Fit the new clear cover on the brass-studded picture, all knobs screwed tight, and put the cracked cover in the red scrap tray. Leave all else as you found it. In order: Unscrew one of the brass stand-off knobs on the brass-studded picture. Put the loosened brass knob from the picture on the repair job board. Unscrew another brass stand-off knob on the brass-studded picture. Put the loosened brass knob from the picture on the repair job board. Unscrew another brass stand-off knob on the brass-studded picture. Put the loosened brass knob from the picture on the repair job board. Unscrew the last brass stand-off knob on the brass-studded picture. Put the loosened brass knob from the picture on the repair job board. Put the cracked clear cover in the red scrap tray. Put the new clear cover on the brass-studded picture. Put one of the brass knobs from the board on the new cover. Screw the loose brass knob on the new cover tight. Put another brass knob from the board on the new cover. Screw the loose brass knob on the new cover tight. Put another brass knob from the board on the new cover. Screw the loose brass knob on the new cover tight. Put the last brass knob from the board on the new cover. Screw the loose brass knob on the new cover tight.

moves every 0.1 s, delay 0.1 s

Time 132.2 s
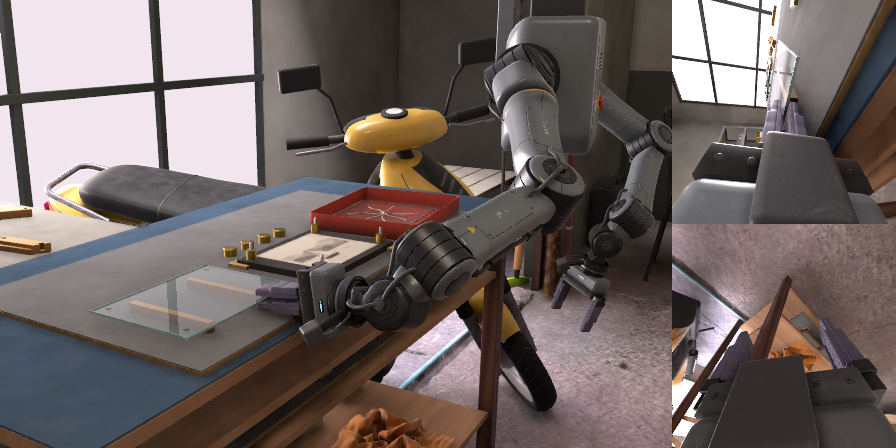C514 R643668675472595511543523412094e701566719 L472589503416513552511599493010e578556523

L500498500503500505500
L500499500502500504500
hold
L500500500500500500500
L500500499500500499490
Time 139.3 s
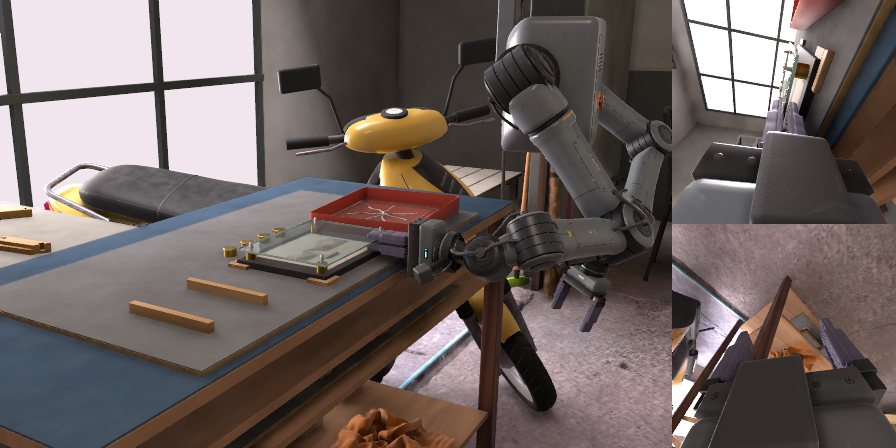C514 R643668675472595511543523412094e701566719 L514586566415500552500600500009e630587579

hold
hold
L504500498
L509500495
L510500494
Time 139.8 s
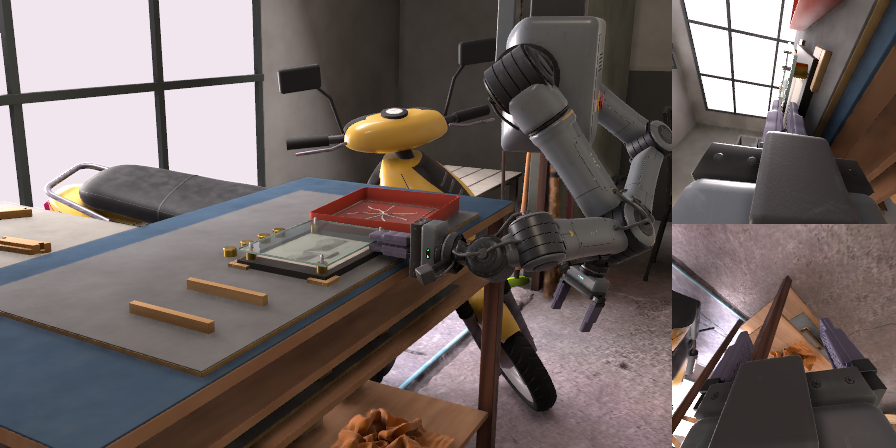C514 R643668675472595511543523412094e701566719 L515586566415500552500600500009e631586579

L509500495
L505500497
hold
hold
hold
R500498500 L500497500
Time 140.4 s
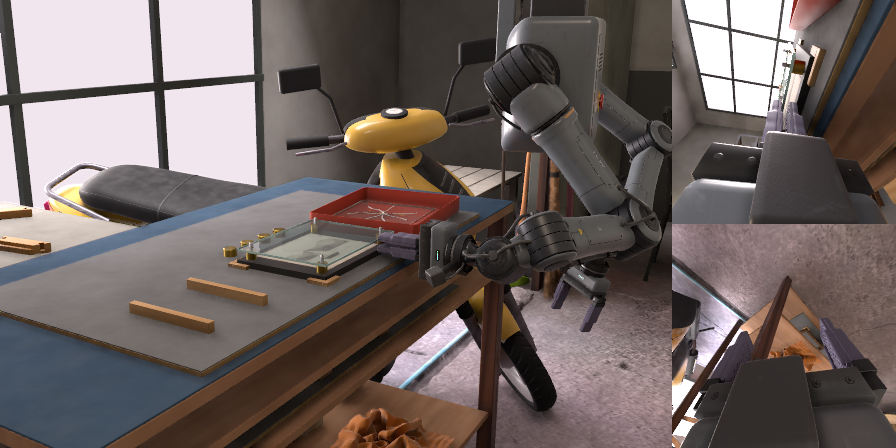C514 R643668675472595511543523412094e701566719 L519586564415500552500600500009e633585579

R500493500e500494500 L500493500e498495502
R501489500e499488500 L500489500e498489502
R500485500e499484500 L500485500e499483501
R500481500e500481500 L500481500e500480500
R500477500e501478500 L500477500e501479500
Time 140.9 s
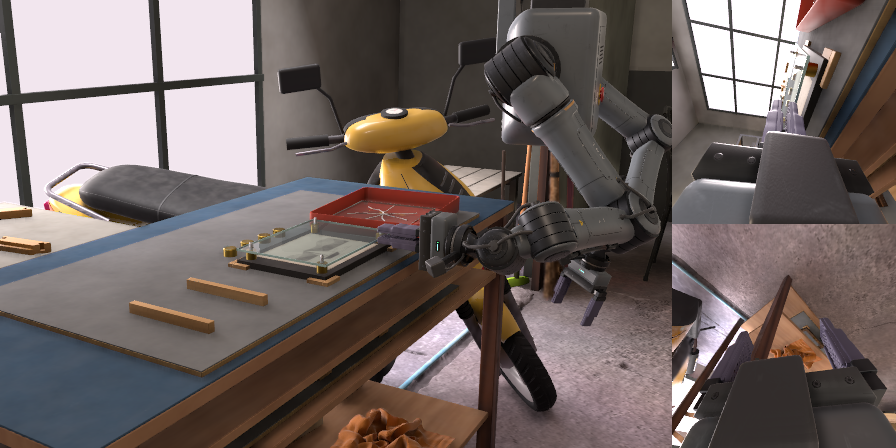C514 R643663675472595512543523413094e701561719 L519581564415500552500600500009e633580579

R500475500e502477500 L500475500e501479500
R500476500e501478500 L500476500e500480500
R500479500e500480500 L500479500e500480500
R500480500e500481500 L500480500e500480500
R500480500e500480500 L500480500e500480500
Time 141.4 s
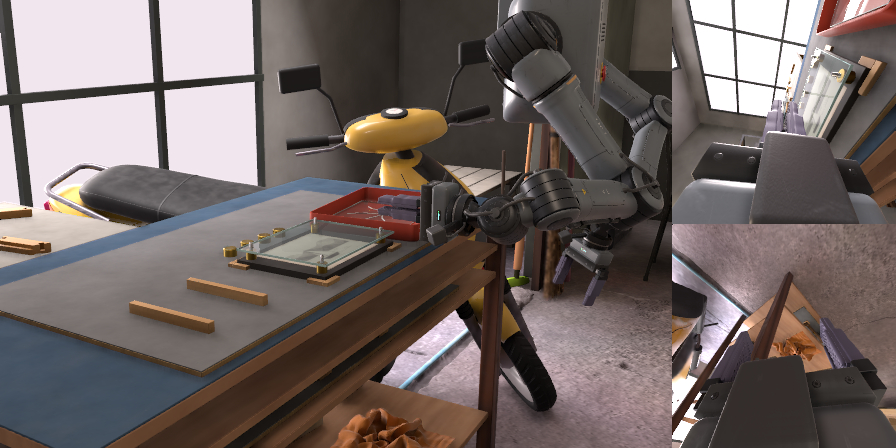C514 R643650675473595511543523412094e701549719 L519568564415500552500600500009e633569579

R500481500e500480499 L500481500e500480500
R500480500e500480499 L500480500e500480500
R500480499e499481500 L500481500e500480500
R500480500e499480500 L500480500e500480500
R499481500e500480500 L500480500e500480500
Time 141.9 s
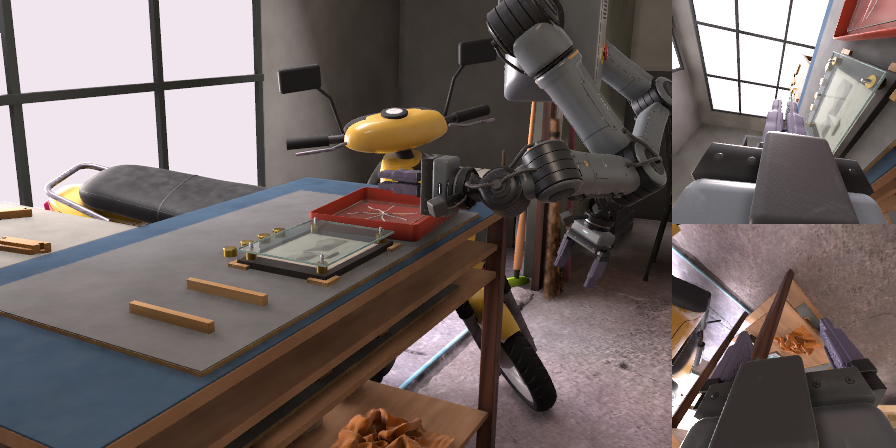C514 R643639675473595511543523412094e701538719 L519557564415500552500600500009e633558579

R500480500e500480500 L500480500e500480500
R500481500e500480500 L500481500e500480500
R500480500e500480500 L500480500e500480500
R500479500e500480500 L500480500e500480500
R500479500e500480500 L500480500e500480500
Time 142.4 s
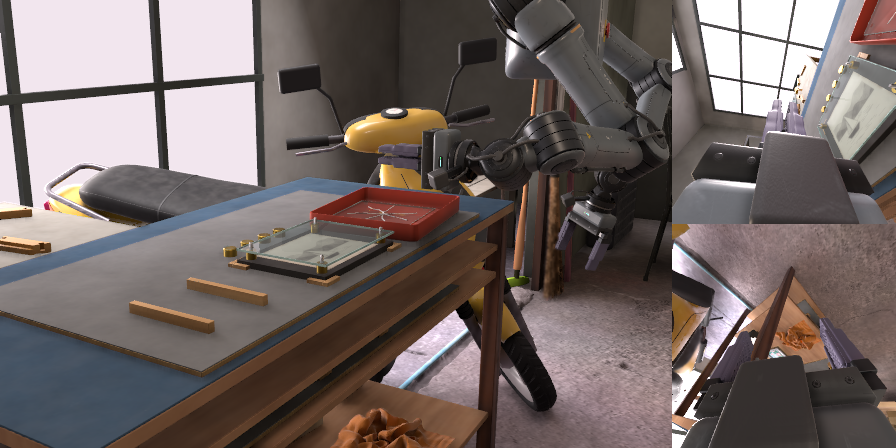C514 R643628675472595511543523412094e701527719 L519546564415500552500600500009e633546579

R500480500e500480500 L500480500e500480500
R500482500e500481500 L500481500e500480500
R500481500e500481500 L500481500e500480500
R500481500e500481500 L500481500e500480500
R500480500e500480500 L500480500e500480500
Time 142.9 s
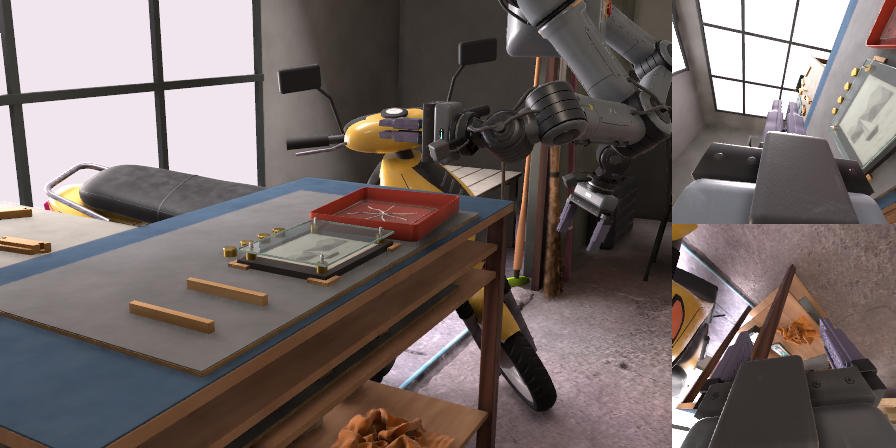C514 R643617675472595511543523412094e701515719 L519534564415500552500600500009e633535579

R500480500e500480500 L500479500e500480500
R500482500e500481500 L500481500e500480501
R500486500e498483499 L500486500e500481501
R500490500e498487499 L500491500e500485501
R500495500 L500495500
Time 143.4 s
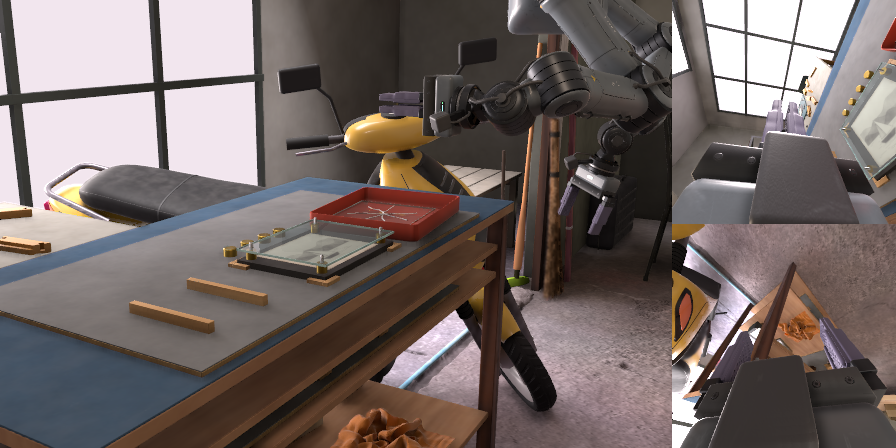C514 R643607675472595511543523413094e701505719 L519524564415500552500600500009e633524579

hold
hold
hold
hold
L492507506496500494507
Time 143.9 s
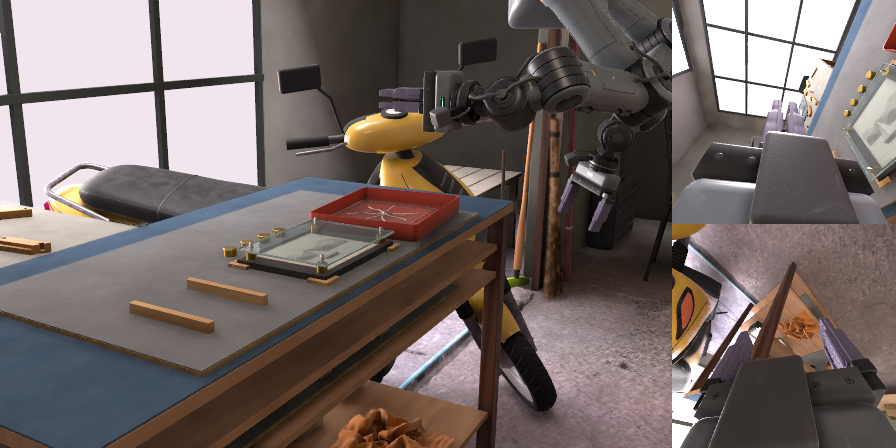C514 R643606675472595511543523412094e701503719 L519523564415500552500600500009e633523579

L484514513492500487519
L477519519489500482500
L473524522486500478528
L471525523485500475500
L472525522485499475519
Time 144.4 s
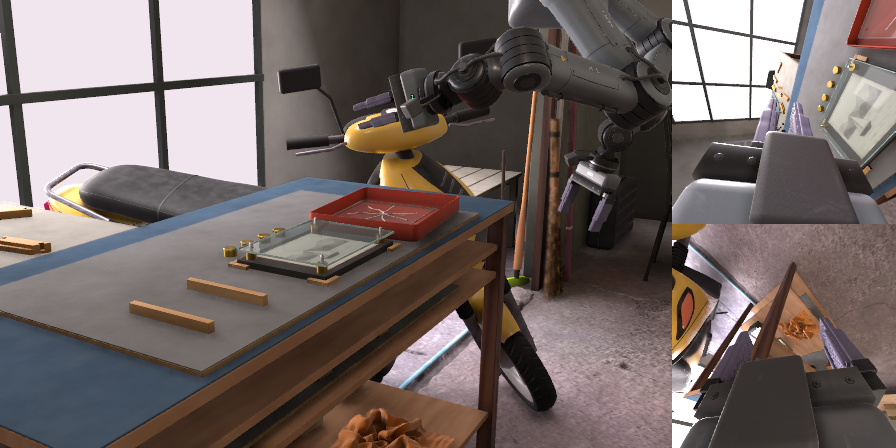C514 R643605675472595511543523413094e701503719 L508533573421536549530593480028e629523573

L472525522485499475500e453496448
L472525522486499475500e436490441
L472524519486499475500e420486445
L473522518487499477500e409477452
L475520516488500480500e410463456
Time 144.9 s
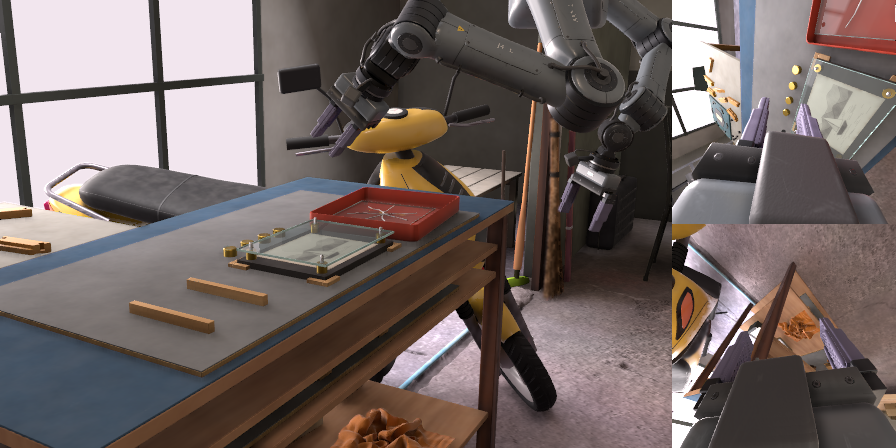C514 R643605675472595511543523412094e701503719 L492547586448579532568561459040e598520546

L478518514489500482500e414451465
L482516512491500484500e424452480
L485514510492500486500e436463495
L488514509494501488500e449476506
L488513509495502490500e457481511
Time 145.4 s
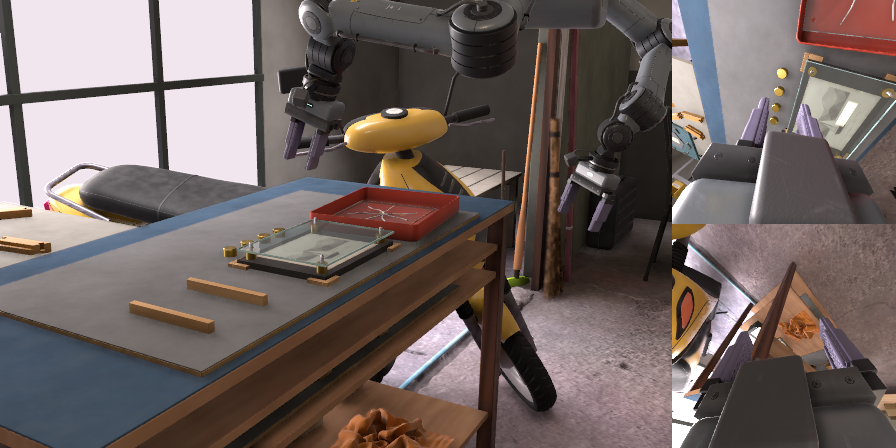C514 R643606675472595511543523412094e701503719 L481556593474595515582530450040e554499533

L489513509495502491500e460481513
L489513509494502491500e462482516
L488516509495501491500e464486520
L488519509495501492500e467490523
L490526508495502492500e472498526
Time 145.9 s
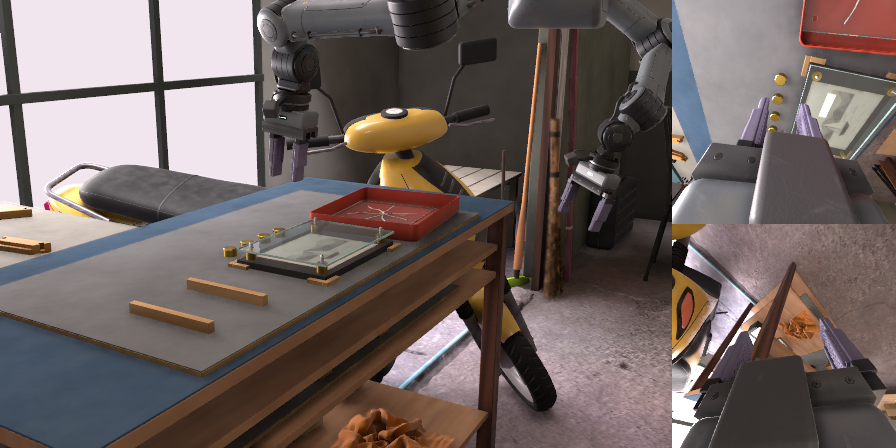C514 R643606675472595511543523413094e701503719 L474565597492599506584510447040e532489541

L491533507496502493500e477503527
L494538505497501496500e485503520
L497538502e493506513
L499532500
L501524500
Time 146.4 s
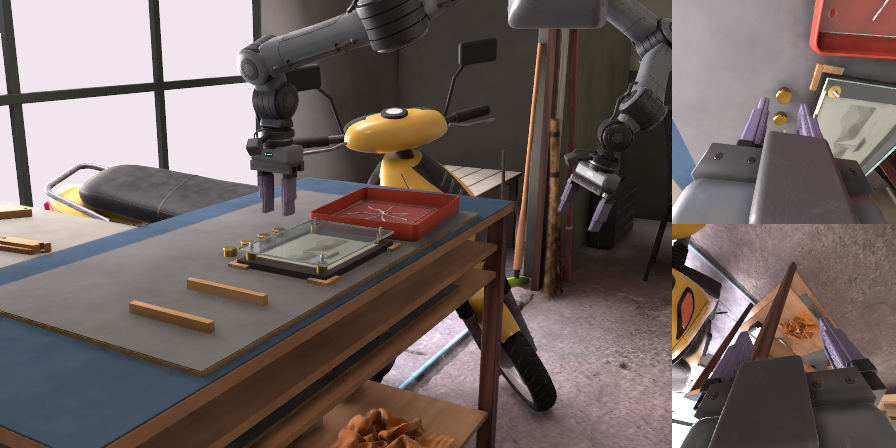C514 R643605675472595511543523412094e701503719 L471583600500600500583500445040e521490553

L500512500
hold
hold
hold
L501508500
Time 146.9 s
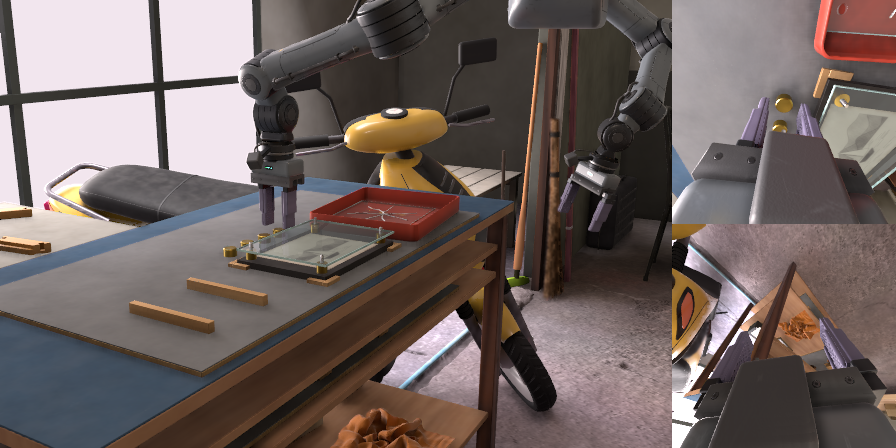C514 R643605675472595511543523412094e701503719 L471588600500600500583500445040e522493555

L500514501500500500460
L501510501
L500503500
hold
hold
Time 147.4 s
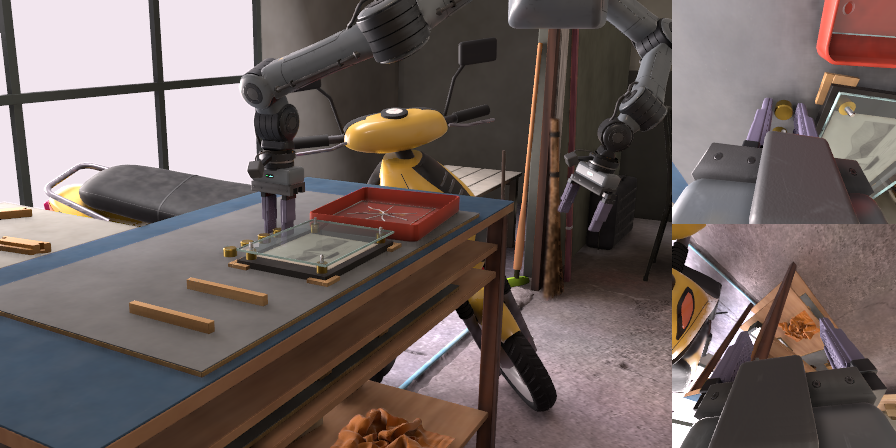C514 R643605675472595511543523412094e701503719 L471592600500600500583500445025e522494556

hold
hold
hold
L500496500
L500492500500498500500
L500489500500489500500
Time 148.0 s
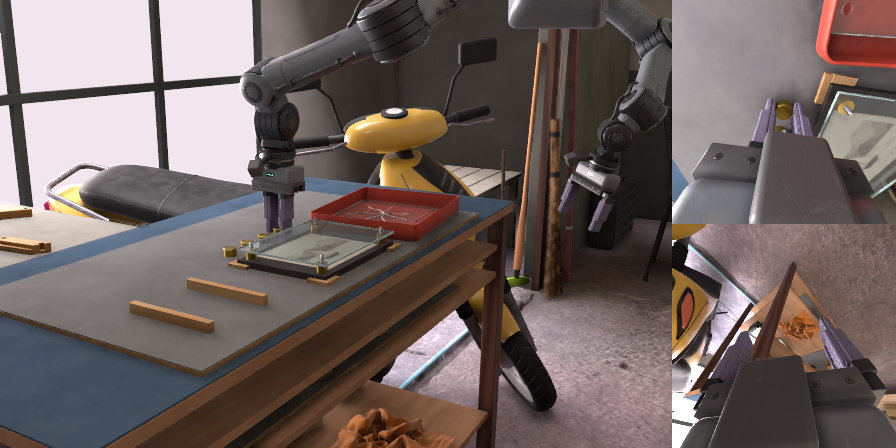C514 R643605675472595511543523412094e701503719 L471591600500600500583500445023e522494556

L500487500500476500500
L500482500500461499500
L500478500500450499500
L503478499500445500500
L509483498500443500500
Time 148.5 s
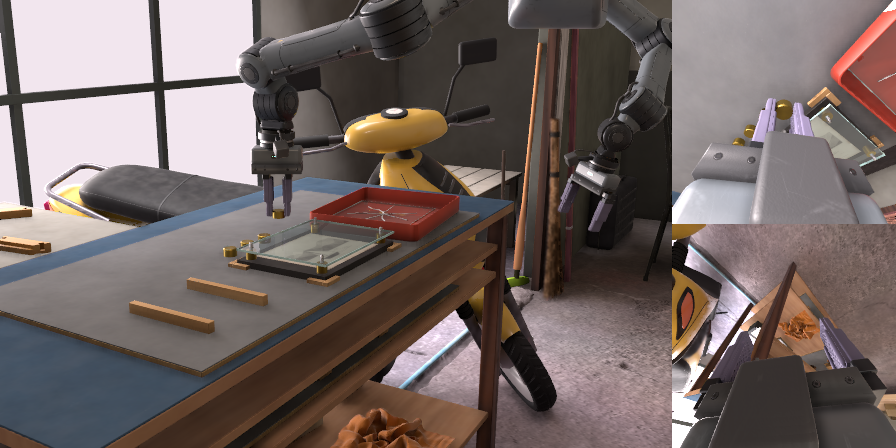C514 R643605675472595511543523412094e701503719 L471581600500600500600500508023e523493554

L517491497500442500500
L522497497500442500500e512499486
L525500497500444499500e510493484
L524501496501445499500e510492484
L523501496500445500500e508488485
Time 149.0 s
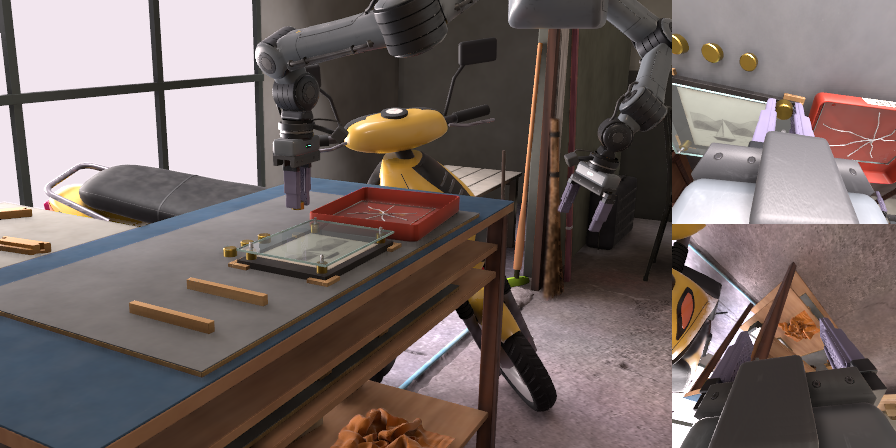C514 R643606675472595511543523412094e701503719 L482578598500600500539500592023e528492547

L521503497500447500500e505486487
L513506498500457500500
L504508499501471500500
L500506500501485500500
L500503500500495500500
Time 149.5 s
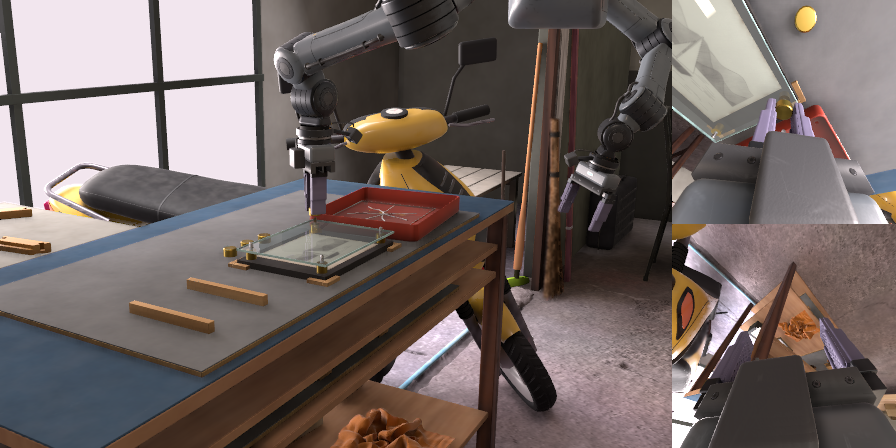C514 R643605675472595511543523412094e701503719 L489581597500600500463500593023e531488542

hold
hold
hold
L499501500
L499503500
L500504500
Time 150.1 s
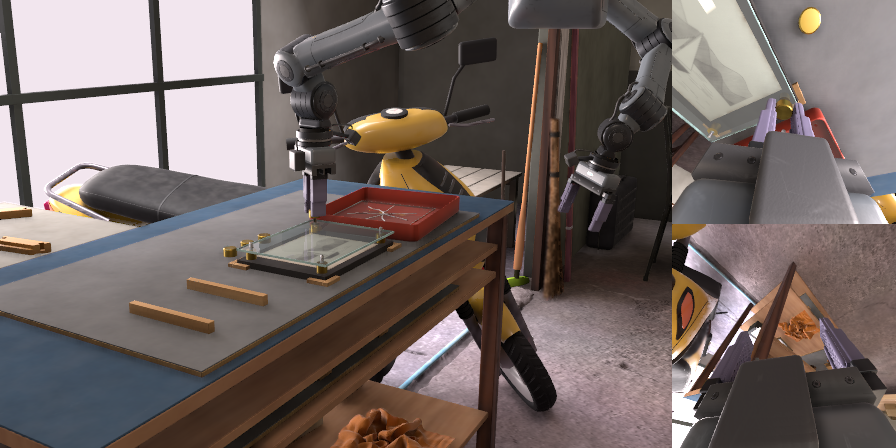C514 R643605675472595511543523412094e701503719 L489582597500600500462500592023e531489542

L501505500
L500505500
L500503500
hold
hold
L500501500500524500500
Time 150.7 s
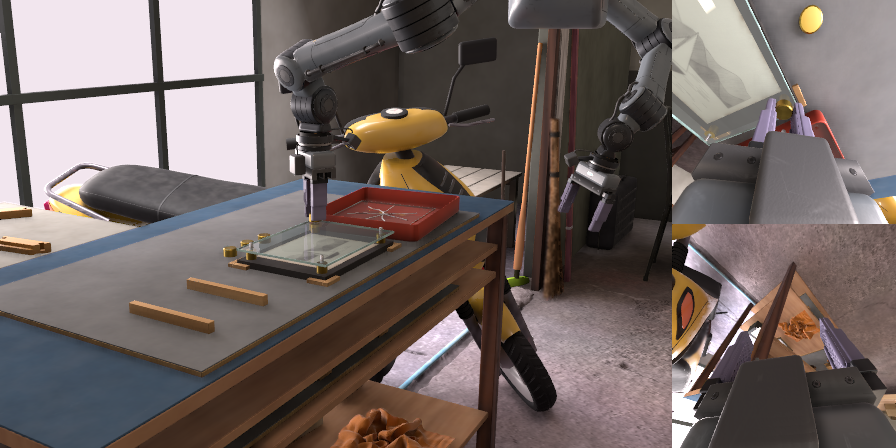C514 R643605675472595511543523412094e701503719 L489583597500600500462500592023e531490543

L500501500500548500500
L500501500500556500500
L500501500500557500500
L500501500500557500500
L500501500500557500500
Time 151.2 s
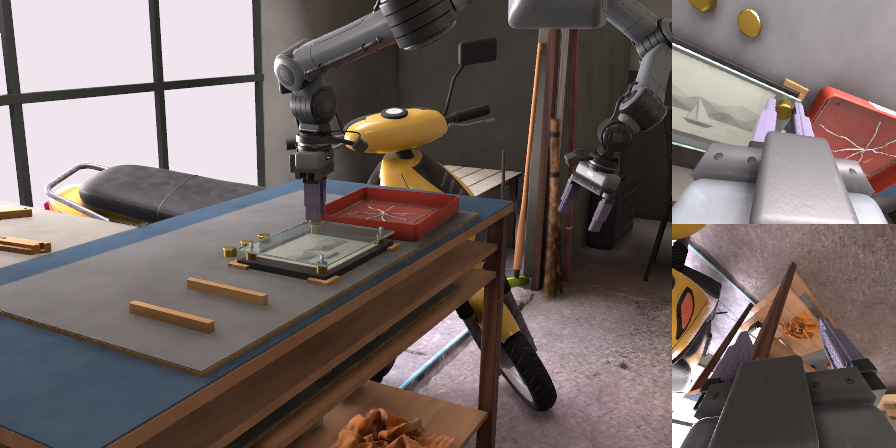C514 R643605675472595511543523412094e701503719 L489583597500600500538500592023e530488543

L500501500500558500500e496493500
L500501500500558500500
L500501501500557500500
L500501501500557500500
L500501501500557500500
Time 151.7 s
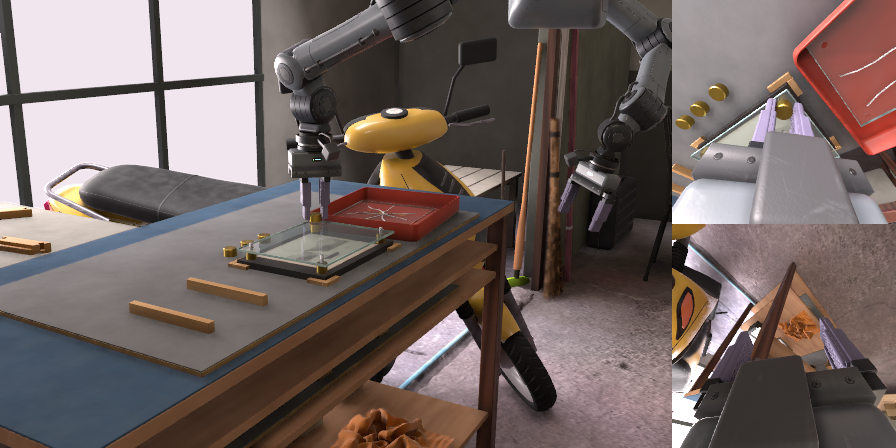C514 R643605675472595511543523412094e701503719 L489583597500600500600500509023e528485543

L500501501500556500500
L500501501500557500500
L500501501500557500500
L500501500500557500500
L500501500500557500500e497493500
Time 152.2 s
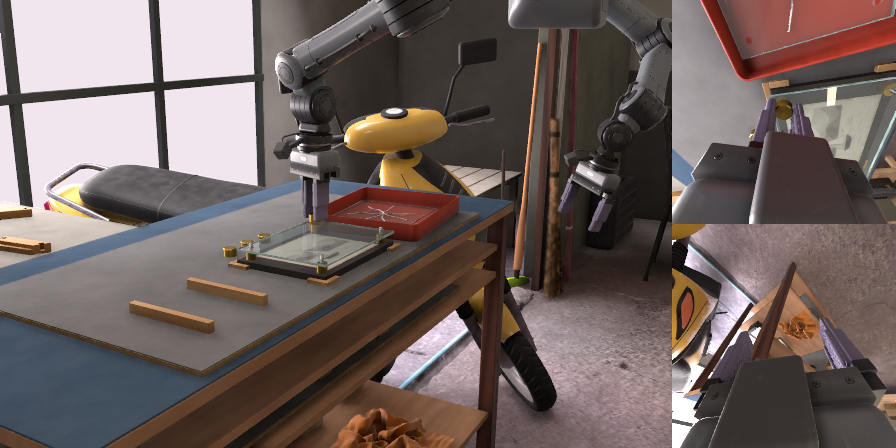C514 R643605675472595511543523412094e701503719 L489583597500600500554500416023e527484543

L500501500500556500500
L500501500500556500500
L500501500500557500500
L500501500500557500500
L500501500500557500500
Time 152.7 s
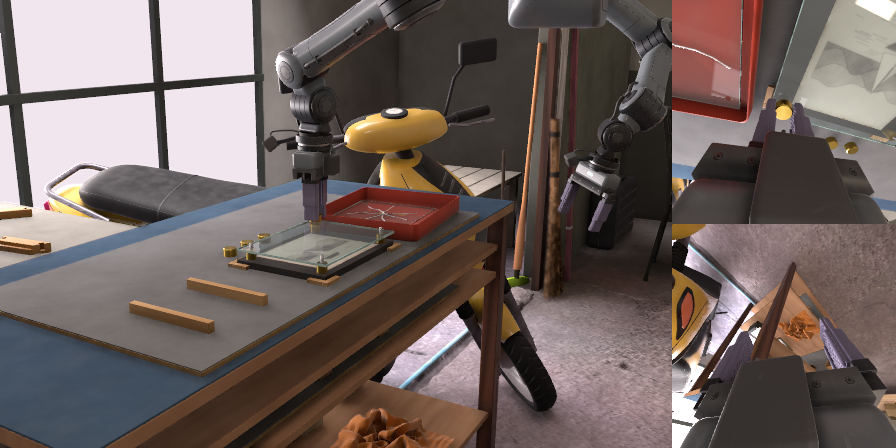C514 R643605675472595511543523412094e701503719 L489583597500600500450500413023e526481543

L500501500500557500500
L500501500500556500500
L500501500500556500500
L500501500500557500500
L500501500500553500510
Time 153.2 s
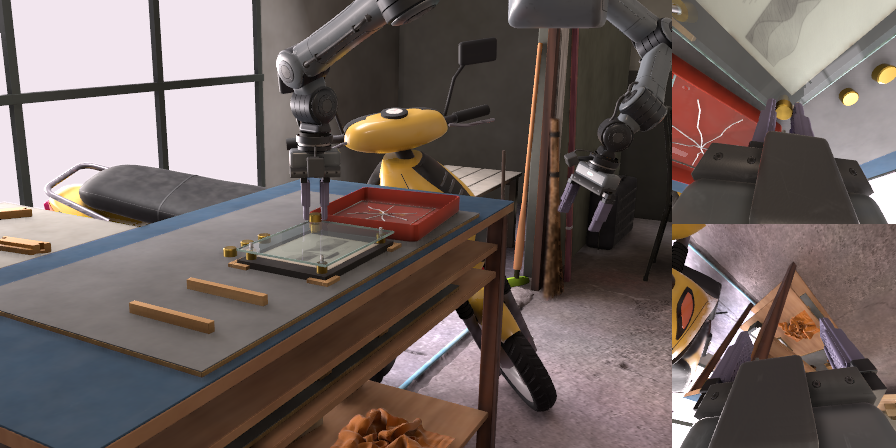C514 R643605675472595511543523412094e701503719 L489584597500600500400500503023e525479543

L500501500500532500509e497495501
L500501500500511500500
hold
hold
L500501500
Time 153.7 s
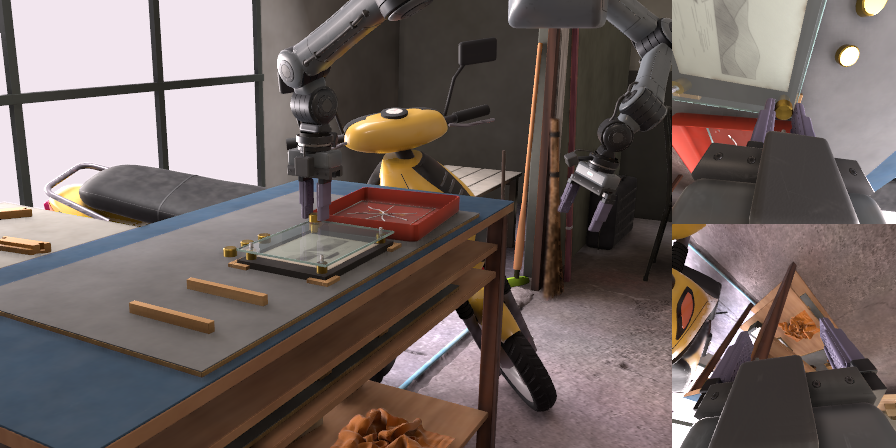C514 R643605675472595511543523412094e701503719 L489584597500600500415500552032e524478544

L500500500500496500500
L500500500500475500500
L500500500500454500500
L500500500500445500500
L500500500500443500500
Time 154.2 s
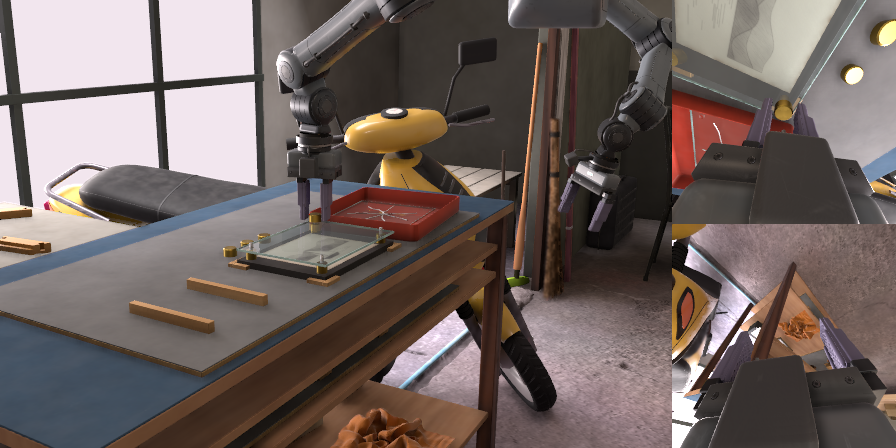C514 R643605675472595511543523412094e701503719 L489584597500600500402500518032e524479544

L500500500500442500500
L500500500500442500500
L500500500500443500500
L500500500500443500500
L500500500500443500500
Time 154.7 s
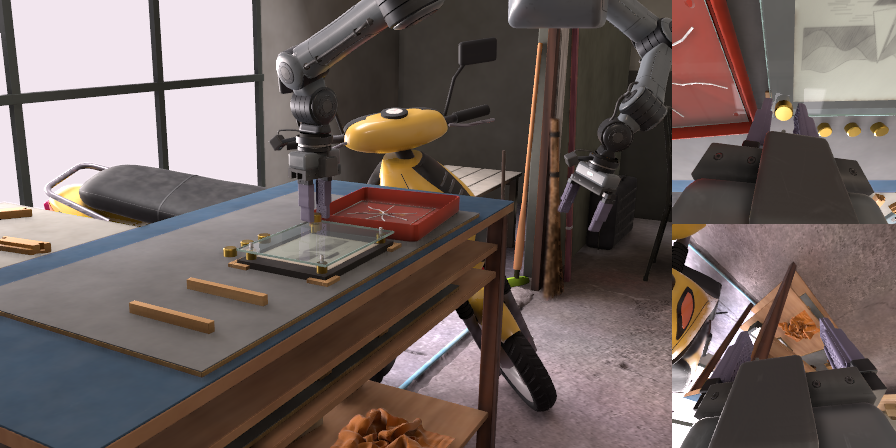C514 R643605675472595511543523412094e701503719 L489584597500600500439500420032e526481543

L500500500500443500500e500501500
L500500500500443500500
L500499500500443500500
L501500500500442500500
L500500500500442500500
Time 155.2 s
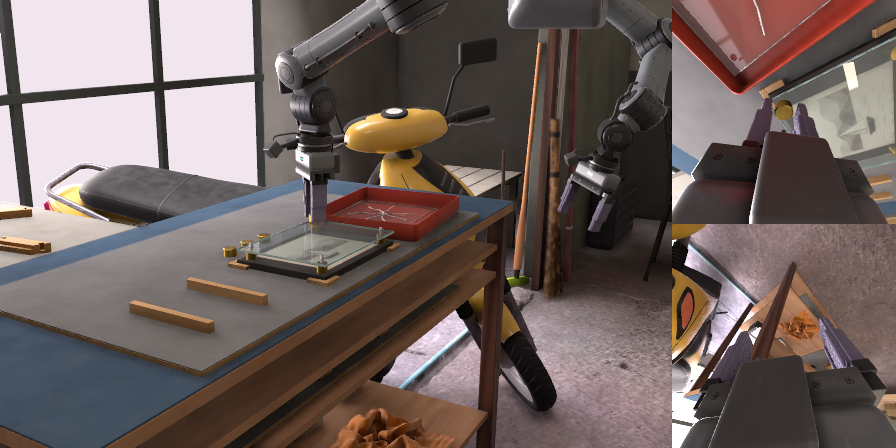C514 R643605675472595511543523412094e701503719 L489584597500600500543500410032e527483543

L500500500500443499500
L500500500500443500500
L500500500500443500500
L500500500500443500500
L500500500500443500500
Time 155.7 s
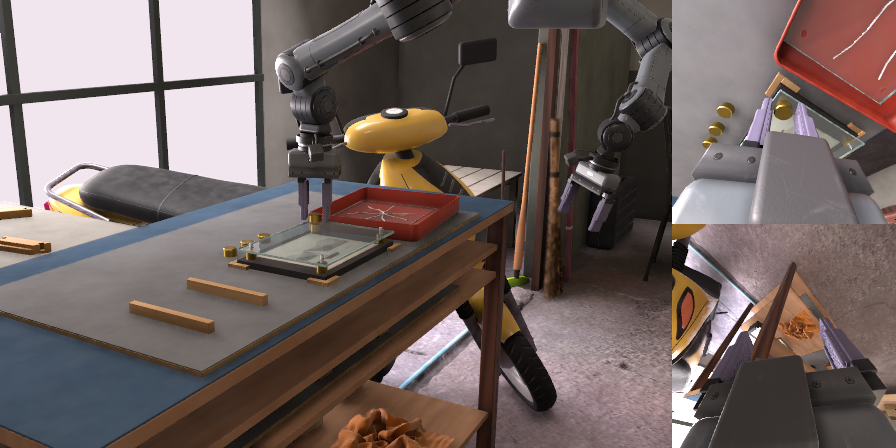C514 R643605675472595511543523412094e701503719 L489584597500600500600500498032e529486542

L500500500500442500500e501503501
L500500500500442500500
L500500500500443500500
L500500500500443499500
L500500500500443500500
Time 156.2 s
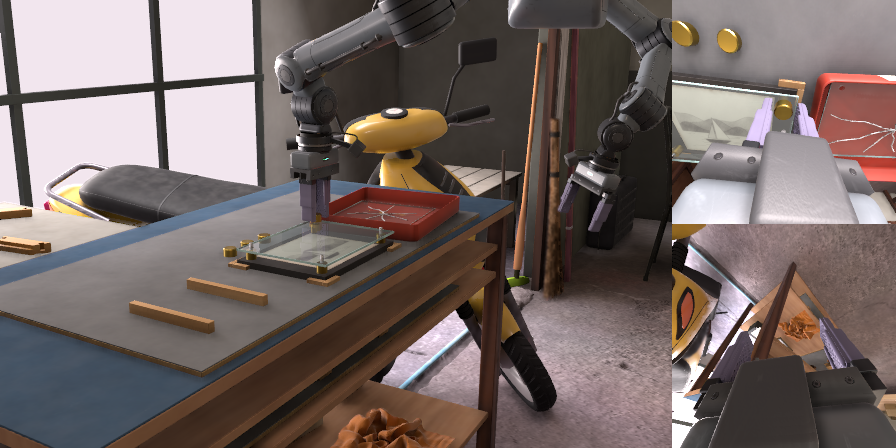C514 R643605675472595511543523412094e701503719 L489584597500600500547500588032e530488543

L500500500500443500500
L500500500500446500468e501502500
L500500500500467500500
L499499500500489500500
L500500500
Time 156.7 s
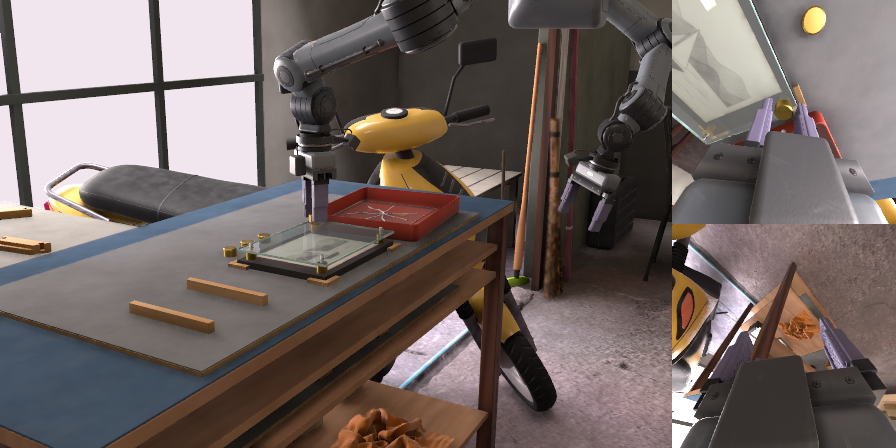C514 R643605675472595511543523412094e701503719 L489584597500600500457500590032e531490543

hold
hold
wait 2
L500500500500524500500
L500500500500549500500
L500500500500557500500
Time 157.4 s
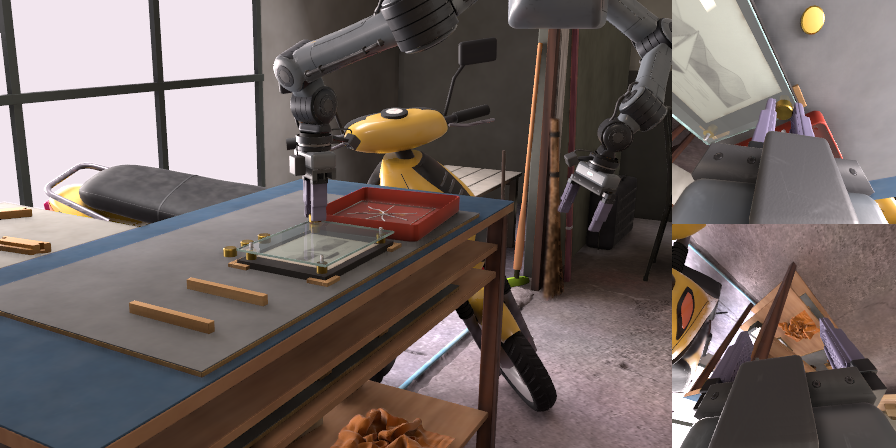C514 R643605675472595511543523412094e701503719 L489584597500600500469500595024e531490543

L500500500500557500500
L500500500500557500500
L500500500500557500500
L500500500500558500500
L500500501500558500500
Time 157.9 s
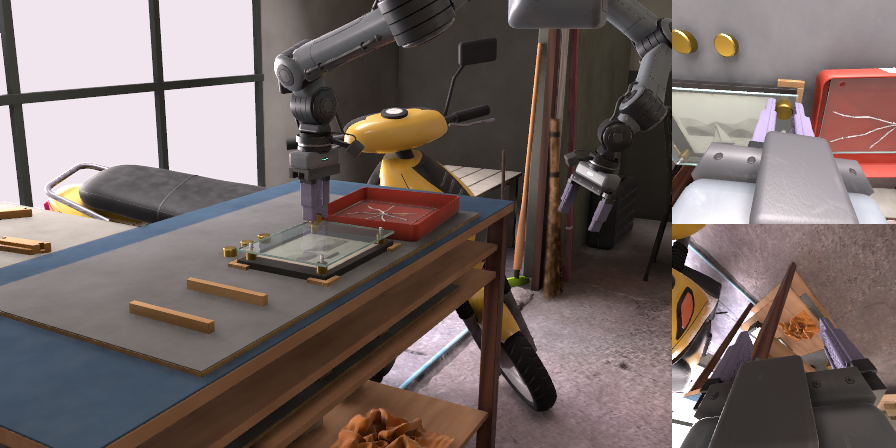C514 R643605675472595511543523412094e701503719 L489584597500600500570500571024e529487543

L500500501500557500500e496493500
L500500501500557500500
L500500501500557500500
L500500501500558500500
L500500501500558500500
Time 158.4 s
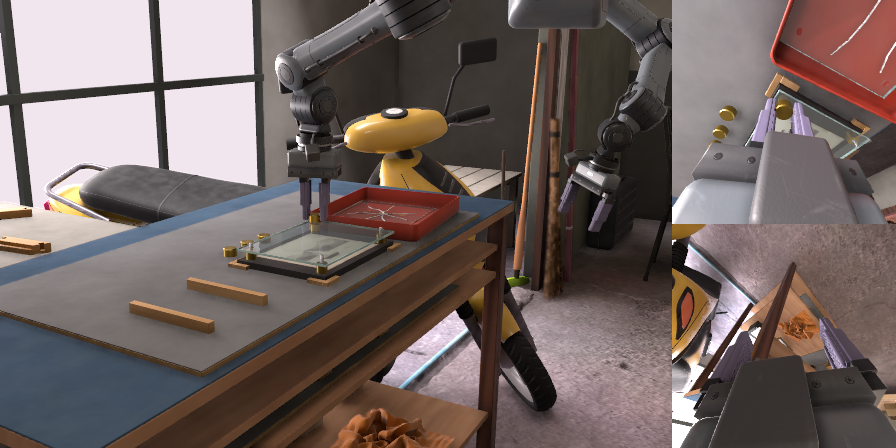C514 R643605675472595511543523412094e701503719 L489584597500600500595500470024e528485543

L500500501500557500500
L500500500500557500500
L500500500500558500500
L500500500500557500500
L500500500500557500500
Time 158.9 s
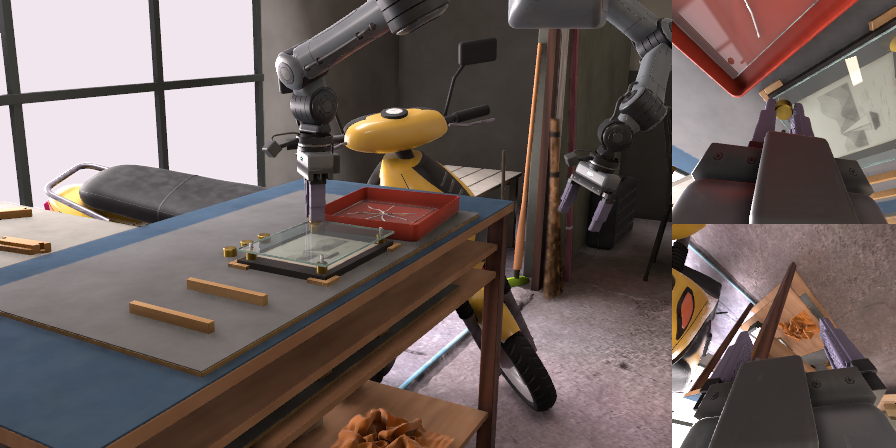C514 R643605675472595511543523412094e701503719 L489584597500600500515500401024e527483543

L500500500500558500500e496493501
L500500500500557500500
L500500500500557500500
L500500500500558500500
L500500500500558500500
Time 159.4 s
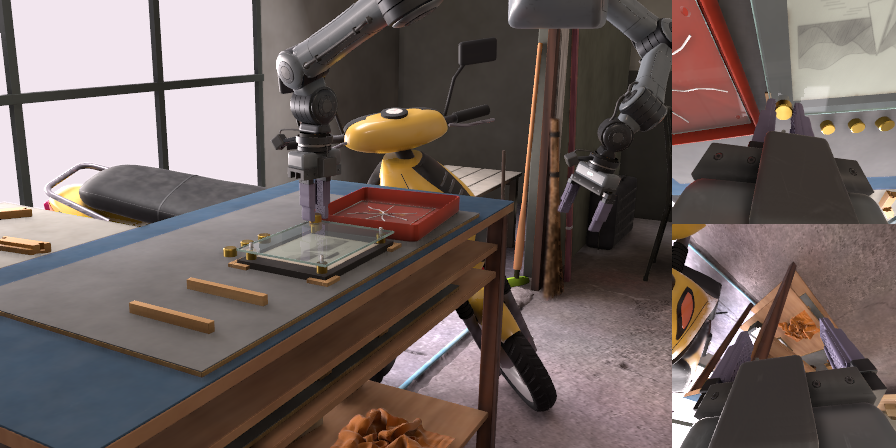C514 R643605675472595511543523412094e701503719 L489584597500600500419500441024e525480543

L500500500500557500500
L500500500500557500500
L500500500500553500510
L500500500500533500508
hold
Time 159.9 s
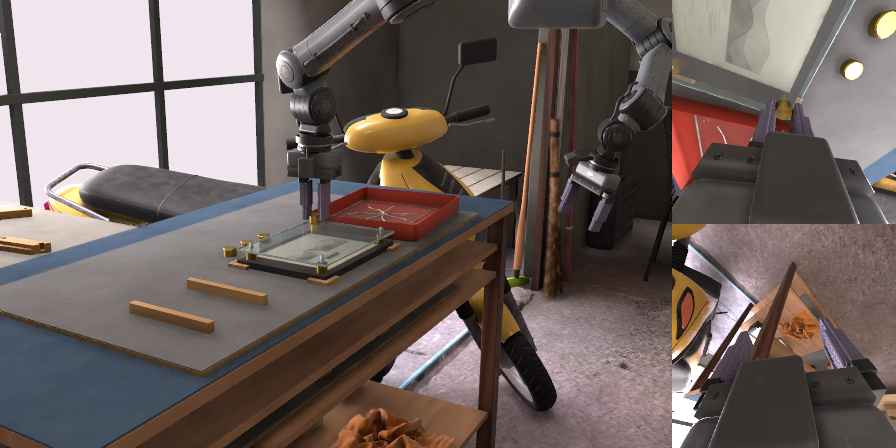C514 R643605675472595511543523412094e701503719 L489584597500600500410500543024e524478544

L500500500500502500500
L500500500500496500500
L500500500500475500500
L500500500500454500500
L500500500500445500500
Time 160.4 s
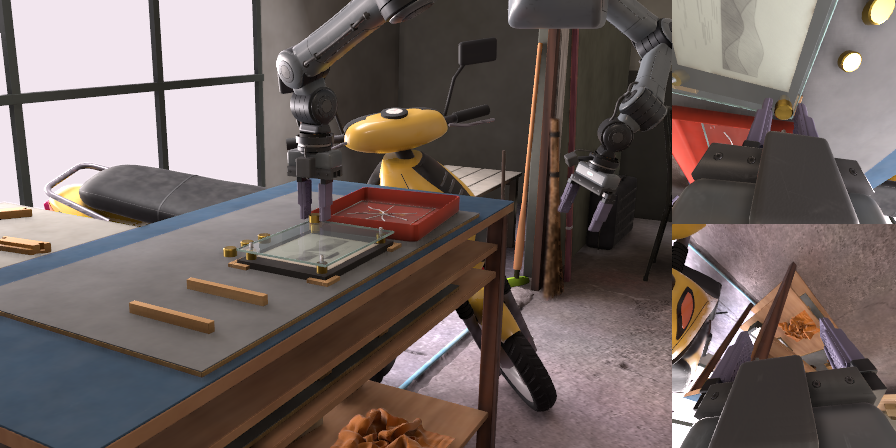C514 R643605675472595511543523412094e701503719 L489584597500600500407500537032e524479543

L500500500500443500500e500500500
L500500500500442500500
L500500500500442500500
L501500500500443500500
L500500500500443500500
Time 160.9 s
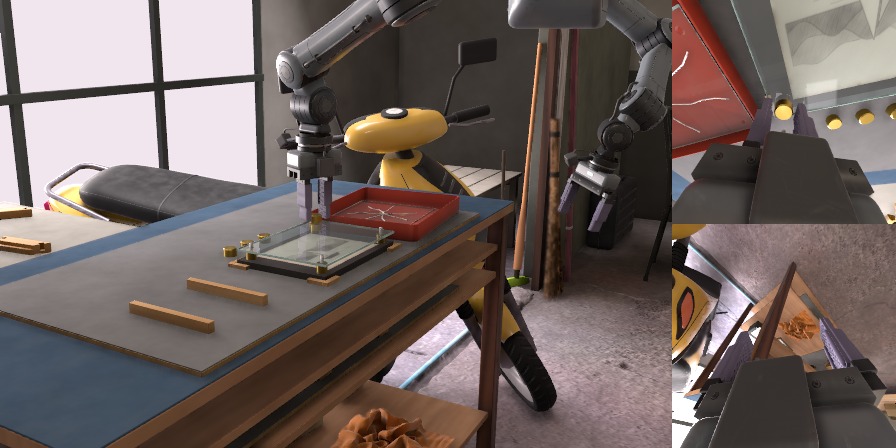C514 R643605675472595511543523412094e701503719 L489584597500600500423500436032e525480543

L499500500500443500500
L500500500500442500500
L501500500500443500500
L500500500500443499500
L500500500500443499500
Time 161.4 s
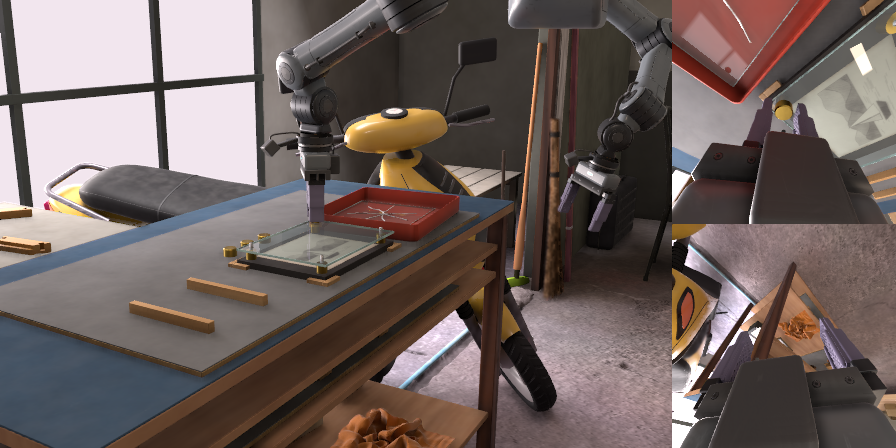C514 R643605675472595511543523412094e701503719 L489584597500600500522500403032e527483543

L500500500500442500500
L500500500500442500500
L500500500500443500500e500502501
L500500500500443500500
L500500500500443500500
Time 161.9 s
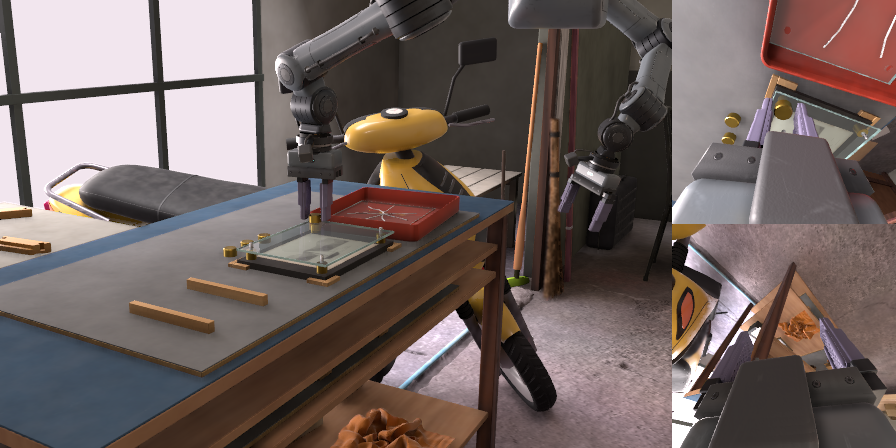C514 R643605675472595511543523412094e701503719 L489584597500600500597500476032e528485543

L500500500500443499500
L500500501500442500500
L500500500500442500500
L500500500500443499500
L500500500500443499500
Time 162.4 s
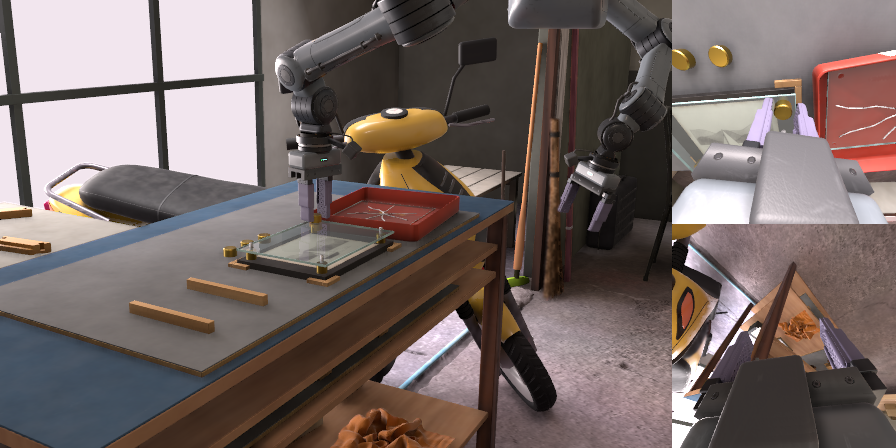C514 R643605675472595511543523412094e701503719 L489584597500600500565500576032e530488542

L500500500500443500500
L500500500500443500500e501502500
L500500500500446500468
L499500500500467500500
L500500500500489500500
